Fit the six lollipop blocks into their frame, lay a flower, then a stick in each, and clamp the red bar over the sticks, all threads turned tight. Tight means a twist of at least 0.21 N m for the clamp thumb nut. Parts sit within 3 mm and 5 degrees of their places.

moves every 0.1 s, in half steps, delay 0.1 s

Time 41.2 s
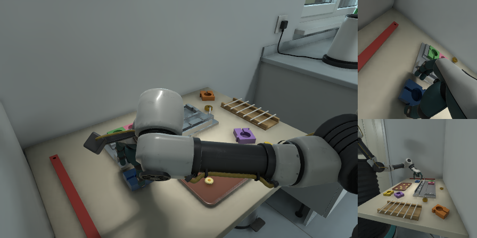C532 R476597347500600500444500583066t515506624i524587625m506587625r490540566l479539560e570557317

R504528501t500505500i500495500m500495500
Rt500505500i500495500m500495500
Ri500495500m500495500
Rt500504500i500495500m500495500
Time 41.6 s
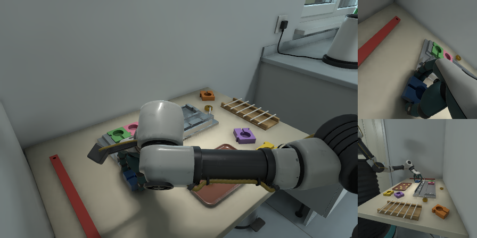C532 R476602347500600500444500583052t515513624i524580625m506580625r490540566l479539560e570557318

Rt500504500i500495500m500495500
Rt500504500i500495500m500495500
Rt500501500i500499500m500499500
Rt501508499i500498500m500497499r500501499l500500499
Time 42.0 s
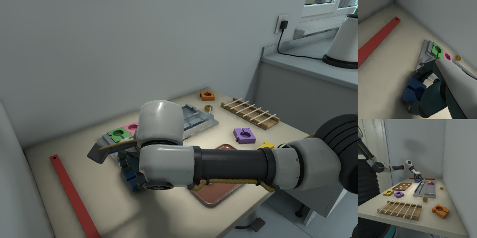C532 R476602347500600500444500583047t515514625i524576625m506576626r490540566l479539560e570557318

Rt501515498i499495499m500494498r500500497l501500497
R502494498t501519497i499492499m500492498
R502476498500490500500r500500497l501501497
R504460499500476500500t501518497i499490498m500490497r500500497l501500497
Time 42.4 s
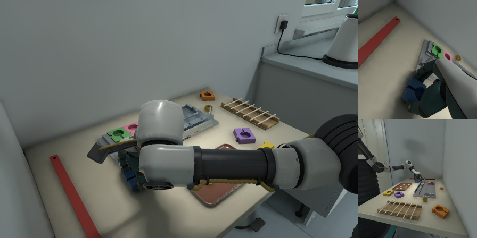C532 R476601347500600500442500581045t515516624i523576625m506576626r490540563l479539557e571558318

R506464501500448500500r500500497l500500498
R510480498500422500500r500500497l500500498
R510490498500406500500
R510494498500404502500i500491499m500491498r500501497l500501498
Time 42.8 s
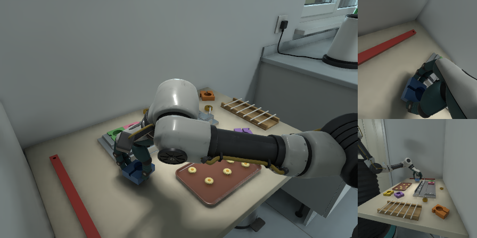C532 R477596347500600500411501545045t515516624i523575625m506576625r491540560l479540554e577560326

R510496498500400502500
R510496498500400500500
R508498498500402500500r499501499l500501499
R507504496498408500500
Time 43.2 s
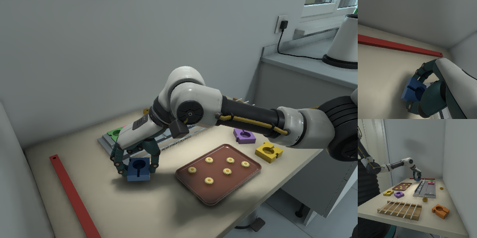C532 R479596347500600501403500476045t515516624i524575625m507576625r490541557l479541552e580559342

R507520496498432500500
R506532499498458500500r500501499l500501499
R504526497500482500500
R502508498500494500500
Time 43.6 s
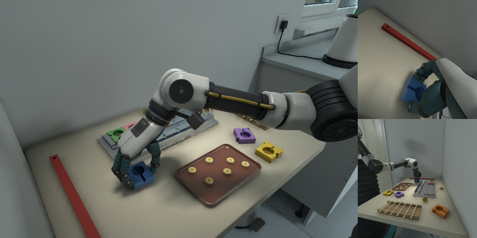C532 R480602347500600500417500444045t515516624i524575625m507576625r490542556l478542551e577556347

R502498498
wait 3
R502498500
hold
hold
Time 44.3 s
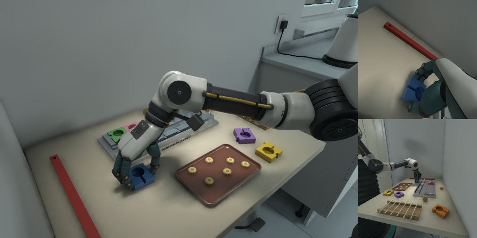C532 R480602347500600500417500444045t515516624i524575625m507576625r490542556l478542551e576556348

hold
Rt501509499i499496499m500495499
R502494498t500499500i500499500m500499500
R502492498t500498500i500502500m500502500
R502488498t500496500i500504500m500504500
R502476498t500491500i500512500m500511500r500499502l500499501
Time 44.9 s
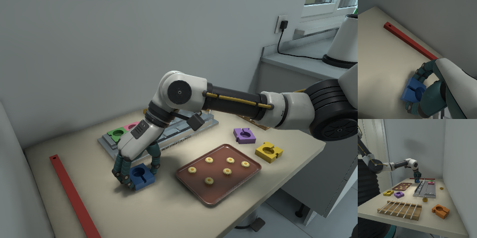C532 R480602347500600500417500444049t515513624i524577625m507577626r490542556l478542551e576556348

R502462498t500489500i500513500m500513500r500497503l501498505
R502450500t500493500m500509500r500499506l500499503
R502452498r500500504l501498505
R502488498500498500500r500499503l500499504
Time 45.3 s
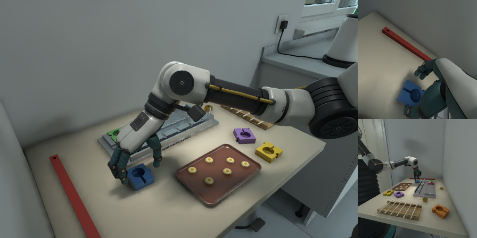C532 R480594347500600500417500444072t515503624i524590625m507590626r490540561l478541555e576555350

R502526498r500500502
R502530498r500500502l500500502
Rr500500502
R502498500r500500502l501500501
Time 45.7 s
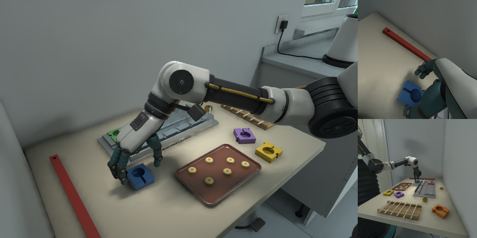C532 R480597347500600500417500444072t515503624i524590625m507590626r490540564l478539559e576555349

hold
hold
hold
R502516500500498500500t500505500i499495500m500495500r500500501
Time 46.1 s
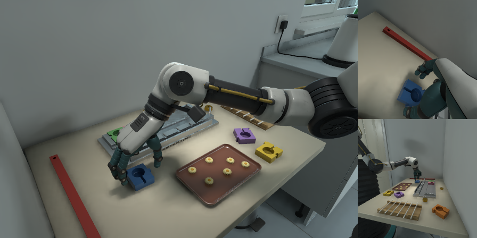C532 R480597347500600500417500444072t515503624i524590625m507590626r490540565l479539559e576555349

R504532499500496500500
R504526499t500505500i500495500m500495500
Rt500504500i500495500m500495500
Rt500504500i500495500m500495500
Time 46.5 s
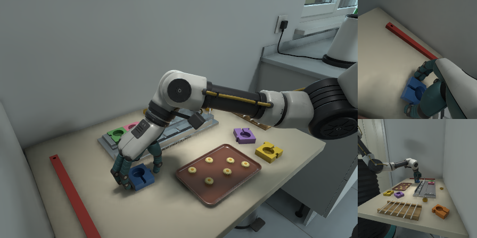C532 R480602347500600500418500442062t515508624i524585625m507585626r490540566l479539559e576555348

R502496498t500504500i500495500m500495500
Rt500504500i500495500m500494500
Rt500504500i500495500m500494500
Rt500504500i500495500m500494500
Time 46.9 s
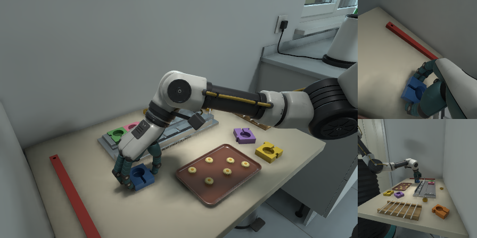C532 R480602347500600500418500442050t515513624i524578625m507578626r490540566l479539559e576555348

Rt500504500i500495500m500499500
Rt500499500i500498500
Rt500507499i500498499m499496498r500501499
Rt501514498i499495499m499492498r500500497l500500497
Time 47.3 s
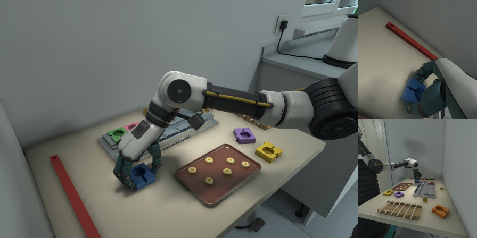C532 R480602347500600500418500442048t515513625i524575626m507576626r490540566l479539559e576555348

R502494498500498500500t501519497i499492498m499491497
R502476500500488500500i499492499m500491498r500500497
R502458502500474500500i500491499m500490498r500500497l501501498
R503466504502448500500t501518497r500500497l501501498
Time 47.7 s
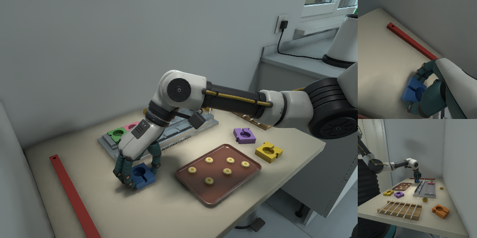C532 R480600347500600500422500438045t515515624i523575625m506575625r490540563l479539557e575554350

R505488503502430500500r500500497l500501498
R505514503500438500500
R502530502498458500500r500501497l500500498
R504526499500478500500
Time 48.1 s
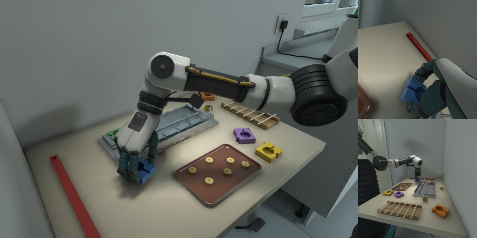C532 R481600348500600500453500412045t515515624i524575625m506575626r490540559l479541554e565548351

R502508498l500501498
Rr499501498l500501498
hold
Rt500514498i499493499m500493498
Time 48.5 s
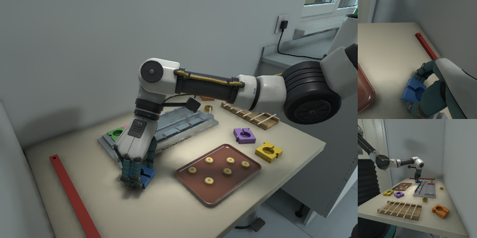C532 R481602348500600500459500409045t515515624i524575625m506575626r490541557l478542552e564548350

Rt500505500i500498500m500497500r500500501l500500501
R502494498t500499500i500501500m500501500
R504492497t500497500i500503500m500503500
R504488499t500495500i500505500m500505500
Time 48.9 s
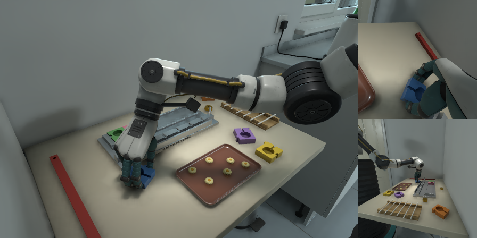C532 R481602348500600500459500409048t515513624i524576626m506576626r490541557l478542552e564548350

R502476500t500490500i500511500m500512500r500499504l501498503
R502460500t500495500m500509500l500499503
R502444498500504500500i500506500l501497503
R502434498500510500500m500501499r500500502l501498503
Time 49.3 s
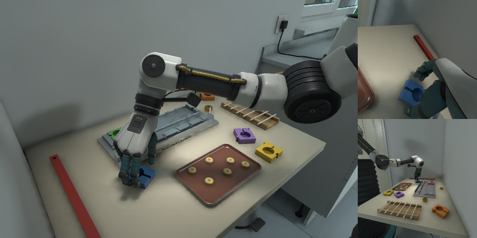C532 R481597348500600500459500409066t515506624i524586626m507587626r490540561l478540555e565548352

R500438498500530500500t500501500r500500502l501499503
R500448500500552500500r500500502
R500466500500574500500r500500502
R498478500500588500500r500500502l500500501
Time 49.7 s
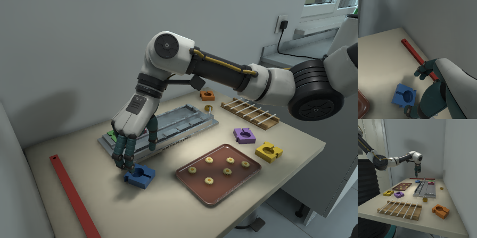C532 R480586349500600501436501423065t515507624i524587626m507587625r490540563l479539558e572550355

R496490499498598500500r500500502l500500501
R494496499498602500500r500500502
R496502499500602500500
R496510499502596500500
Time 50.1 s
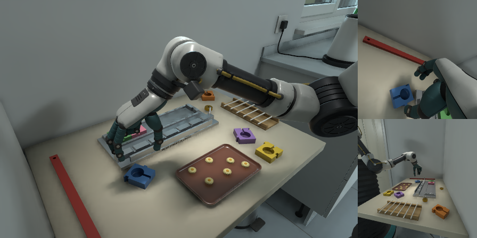C532 R479584349500600499402500481065t515507624i524587626m507587625r490540566l479539559e579558344

R496526499502586500500
R498540498502572500500
R500554498502546500500
R500558498502522500500
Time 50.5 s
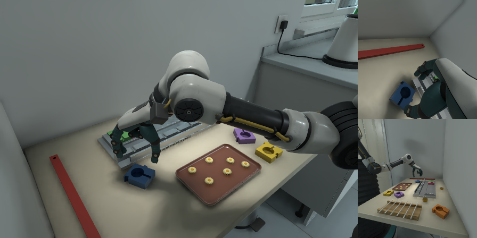C532 R479590349500600499407500537065t515507624i524587626m507587625r490540566l479539559e579561330

R502540500
hold
hold
hold
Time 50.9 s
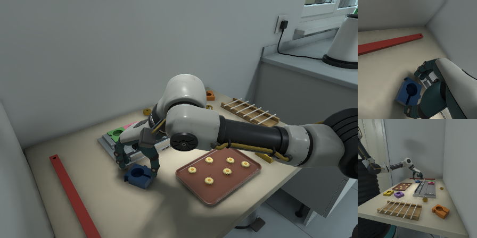C532 R479597349500600500409500542065t515507624i524587626m507587625r490540566l479539559e579561328

hold
R496516493500498500500t500505500i500496500m500495500
R494532489500496500500
R496528491t500505500i500496500m500495500
Rt500504500i500496500m500495500
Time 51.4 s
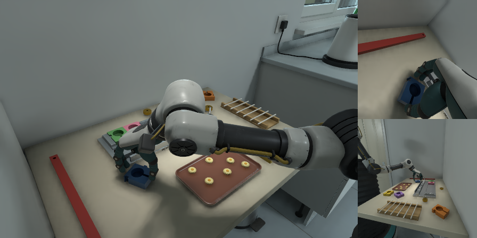C532 R478602348500600500408500540058t515511624i524584626m507583625r490540566l479539559e579561327

Rt500499500i500495500m500495500
Ri500495500m500501500
Rt500506500i499499500m500499500
Rt501516498i499497499m500495499r500500498l500501498
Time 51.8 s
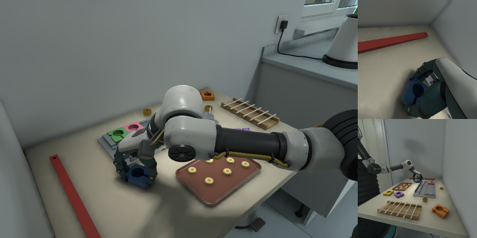C532 R478602348500600500408500540056t515509624i524580626m507581625r490540566l479539559e579561327

Rt502524497i499493499m499490498r500500497l501500497
R502492500i499490499m499489498r500500497l501501497
R502470500t501522497i499487499m500487498r500500497l501501497
R500446502r500500497
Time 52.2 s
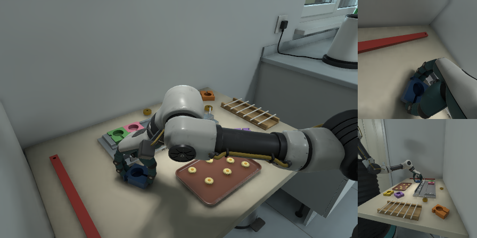C532 R478601348500600500408500540053t515513624i523581625m506581625r490540563l479539556e579561327

R501432516500504500500m500488497r500500497l500500498
R503430534500510502500t501523496i499489498r500500497l500500498
R502440563500516502500
R501456586502522502500r500501497l500501498
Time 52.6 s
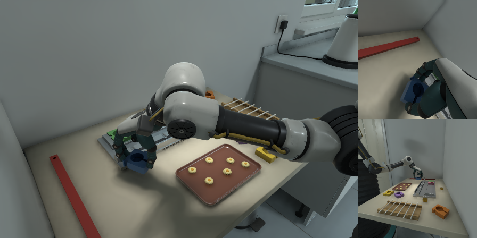C532 R478589353499600500410499544053t515512624i523580625m506580625r490540559l479540553e577559334

R500472604503526504500
R502482614503530504500
R502490622503532504500i500490499r499501499l500501499
R502496620505532503500
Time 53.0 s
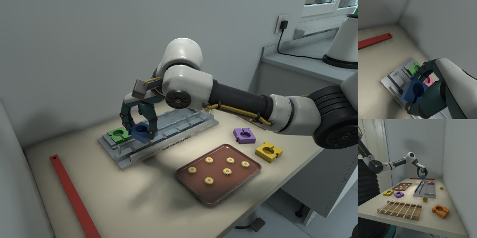C532 R478584376497600502421497561053t515512624i523580625m506580625r490541557l478541552e575555349

R503506616505532503500
R502516604505528503500t500523496r500502499
R502534571503518504500
R501544536502510502500
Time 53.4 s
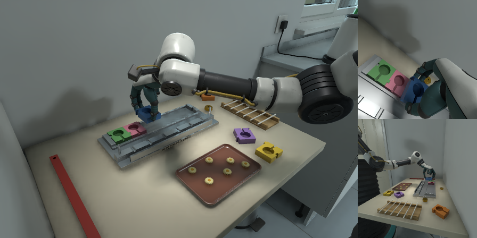C532 R478587399496600505435494576053t515513624i524580625m506580625r490542556l478542551e573550357

R504534509
hold
R502498498
hold
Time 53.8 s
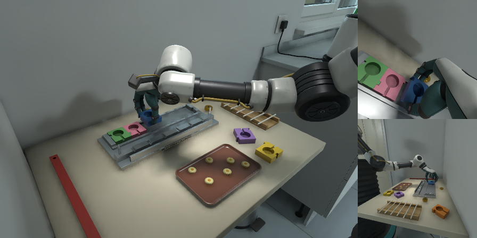C532 R478593402496600505437494577053t514513624i524580625m506580625r490543556l478542551e573550356

hold
R503506495502502502500
R503518493504502499500
R503522493504500499500
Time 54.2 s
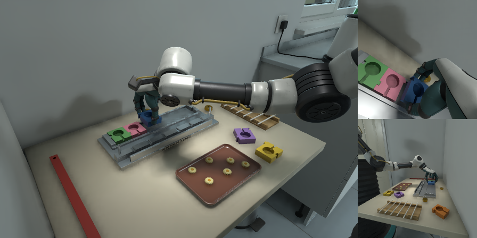C532 R478595401496600506438493578053t514513624i524580625m506580625r490543556l478542551e573551355

R501516496t502523496
R505510495
R505502495
R504498497497500496500
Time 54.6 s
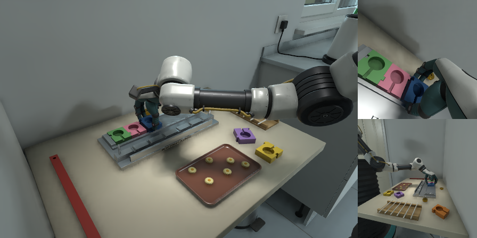C532 R478598401496600507437492577053t515513624i524580625m506580625r490543556l478542551e573551354

R500500500493500493500
R498502500490500492500
R496500499493500493500
R495498497
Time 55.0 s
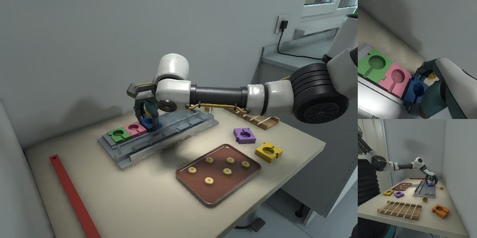C532 R478599401501600502437499578053t515513624i524580625m506580625r490543556l478542551e570549354

hold
R499496494
R499496494
hold
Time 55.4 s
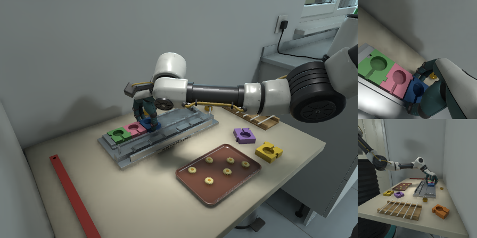C532 R477599400501600502437500578053t515513624i524580625m506580625r490543556l478542551e569549354

R500496498
R500496498
hold
Rt503523496i499489499
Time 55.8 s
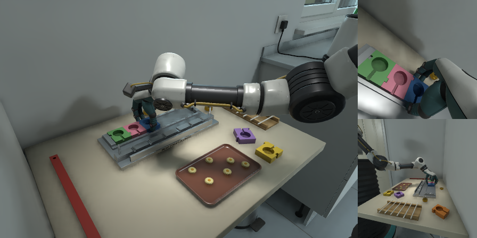C532 R477599400501600502437500578053t515513624i524580625m506580625r490543556l478542551e568549353

hold
Rt502517498i499492499m499491498
Rt500506500i500497500m500497500
Rt499499500i500501500m500501500
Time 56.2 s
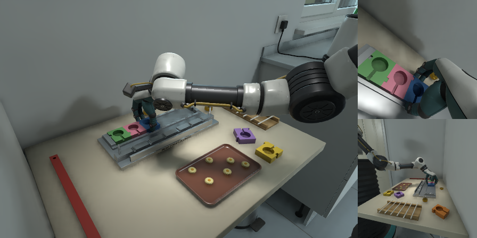C532 R477599400501600502437500578053t515512624i524581625m506580625r490543556l478542551e568549353

R502492498t499497500i500503500m500503500
R502488498t499496500i500505500m500505500
R502474498t500491500i500509500m500509500r500498504l501498502
R505462495500498500500t500494500i500506500m500507500r500499503l501497503
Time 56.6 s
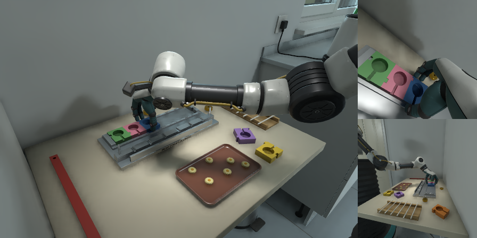C532 R476597400501600502437500578065t514507625i524587625m506586625r490542557l478541551e568549354

R518456478500484500500m500504500r500498507l500499504
R534460456498468500500r500500504l500499503
R548470433498450500500r500500504
R557482419500438500500r500500502l500500502
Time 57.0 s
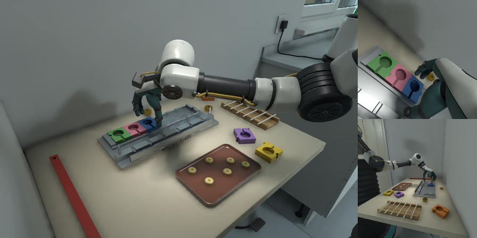C532 R482590392501600502423500563072t515503625i524590625m506590625r490541563l478539556e579552359

R561490410500432500500r500500502
R562490410498432500500r500500502l501500502
R560488412498432500500l501500502
R560490412498430500500r500499501
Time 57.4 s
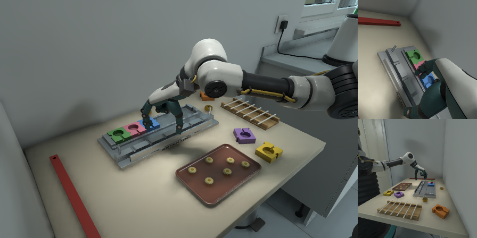C532 R494588375500600502402499521072t515503624i524590625m506590625r490541565l479539558e598552366

R560490412498432498500r500499501l500500502
R560490411498432498500l500500501
R560490411498432498500
R558492411498432498500
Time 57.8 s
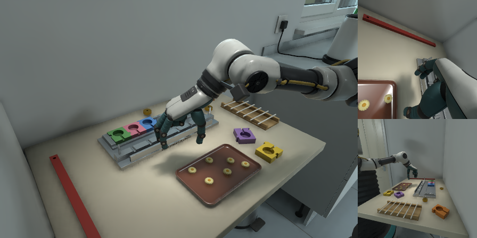C532 R507586357499600502404500473072t515503624i524590625m506590625r490540566l479539559e609548372

R560490411498432498500
R558490413498432498500
R558490413498432498500
R556492413498434498500
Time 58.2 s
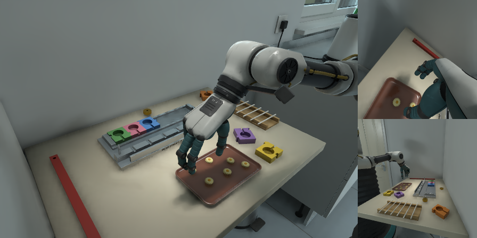C532 R519585340499600501427500432072t515503624i524590625m506590625r490540566l479539559e612548373

R548492423498442498500
R535492440498456498500
R520496465498474500500
R505498487500490500500
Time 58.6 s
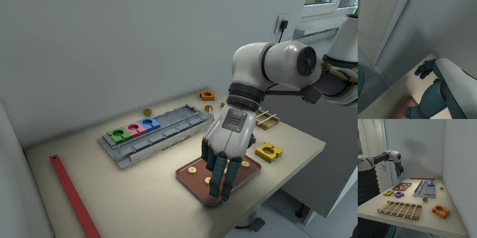C532 R527584328499600500452500412072t515503624i524590625m506590625r490540566l479539559e612553365

hold
hold
hold
R500498498
B499499496
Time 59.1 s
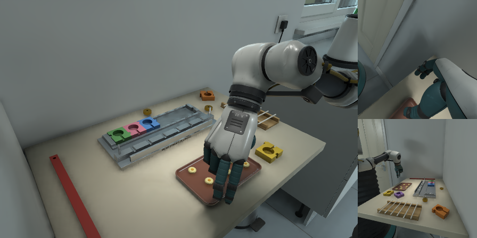C532 R527584328500600500453500412072t515503624i524590625m506590625r490540566l479539559e612553365

B498495484
B495489468
B492483452
B490479439
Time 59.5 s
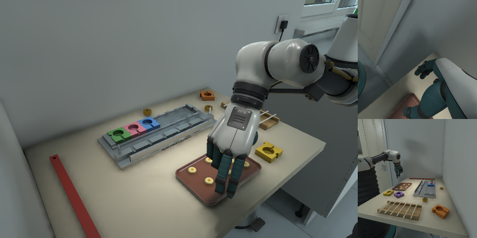C532 R531584335500600500448500415072t515503624i524590625m506590625r490540566l479539559e621553369

B488477431
B488477428
B488478430
B489479436
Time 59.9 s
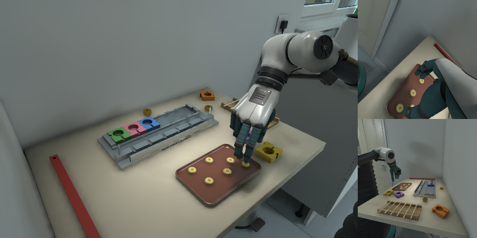C532 R550584360500600500432500427072t515503624i524590625m506590625r490540566l479539559e644553374

B491483448
B494488463
B497494480
hold
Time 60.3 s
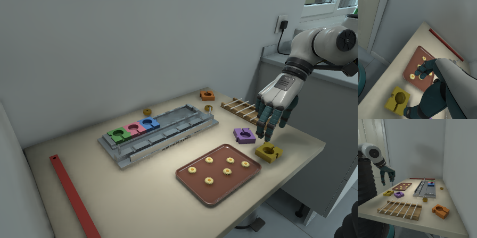C532 R565584374499600500423500437072t515503624i524590625m506590625r490540566l479539559e658553375

hold
hold
hold
hold
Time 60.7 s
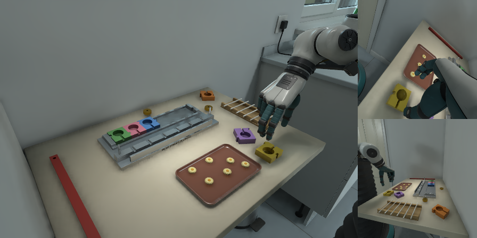C532 R565584373500600500422500437072t515503624i524590625m506590625r490540566l479539559e658553375

hold
hold
hold
R498502497
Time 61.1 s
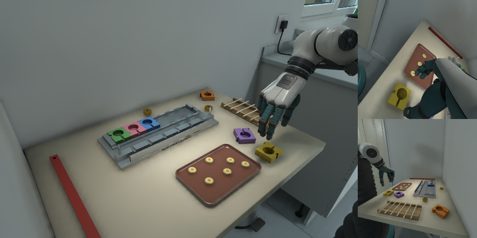C532 R565584374500600500422500437072t515503624i524590625m506590625r490540566l479539559e658553375

R499524498
R500548500
R500560500
R500558500
